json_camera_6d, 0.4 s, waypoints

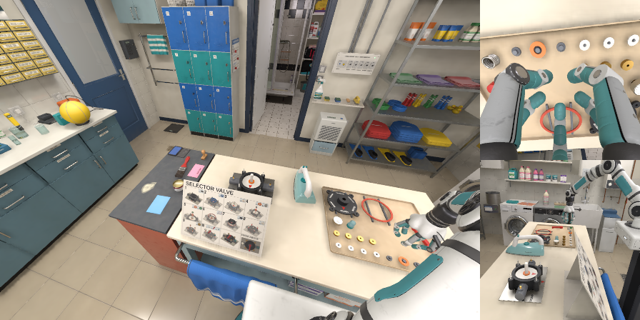R 707 331 700, -1 75 66, -27 -64 72, 44, tips 0 -29 147, 28 -9 147, 18 24 147, -18 25 147, -28 -9 146. Base. Head 15 41. Camera 861, 0 -75 -66
{"arm": {"position": [0.707, 0.331, 0.700], "rotation": [-0.962, 0.175, -0.208, -0.272, -0.638, 0.720], "gripper": 0.044, "thumb": [0.000, -0.029, 0.147], "index": [0.028, -0.009, 0.147], "middle": [0.018, 0.024, 0.147], "ring": [-0.018, 0.025, 0.147], "little": [-0.028, -0.009, 0.146]}, "base": [0.000, 0.000, 0.000], "head": [0.263, 0.722]}

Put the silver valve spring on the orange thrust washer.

{"arm": {"position": [0.842, 0.394, 0.685], "rotation": [-0.966, 0.169, -0.197, -0.259, -0.639, 0.724], "gripper": 0.044, "thumb": [0.000, -0.029, 0.147], "index": [0.028, -0.009, 0.147], "middle": [0.018, 0.024, 0.147], "ring": [-0.018, 0.024, 0.147], "little": [-0.028, -0.009, 0.146]}, "base": [0.000, 0.000, 0.000], "head": [0.263, 0.722]}
